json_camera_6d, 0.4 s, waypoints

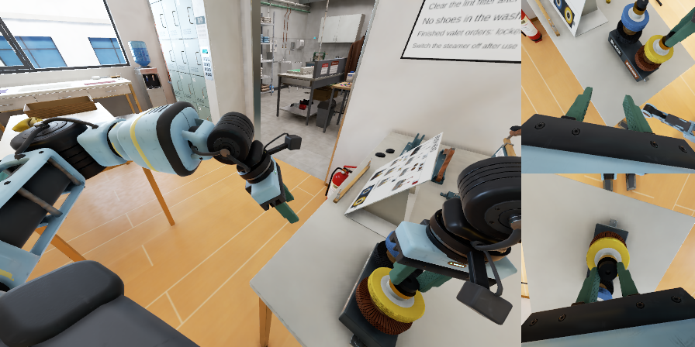R 267 191 312, 1 80 61, -96 -17 24, 31. L 68 77 402, 56 66 49, 1 59 -81, 54. Base. Camera 1327, 0 -80 -60
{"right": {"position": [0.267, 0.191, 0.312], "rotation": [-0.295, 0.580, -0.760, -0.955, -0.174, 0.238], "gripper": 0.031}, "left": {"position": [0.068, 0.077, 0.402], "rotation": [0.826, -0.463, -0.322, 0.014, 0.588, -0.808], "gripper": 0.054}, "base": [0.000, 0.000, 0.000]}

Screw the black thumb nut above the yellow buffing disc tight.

{"right": {"position": [0.267, 0.191, 0.312], "rotation": [-0.927, 0.230, -0.296, -0.375, -0.562, 0.737], "gripper": 0.020}, "left": {"position": [0.068, 0.077, 0.402], "rotation": [0.826, -0.463, -0.322, 0.014, 0.588, -0.809], "gripper": 0.054}, "base": [0.000, 0.000, 0.000]}
